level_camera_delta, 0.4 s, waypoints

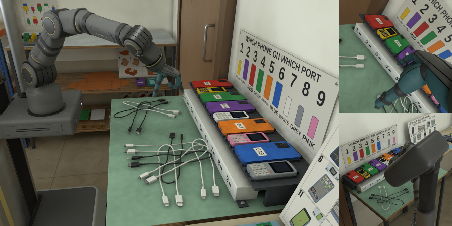R 3 364 838, -4 100 8, 93 0 37, 61, tips 13 -11 103, 13 89 104, 5 36 63. Base. Camera 502, 1 46 89, 100 -1 0

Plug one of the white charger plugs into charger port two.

R498509515500525498482t500512497i500485493m500500500
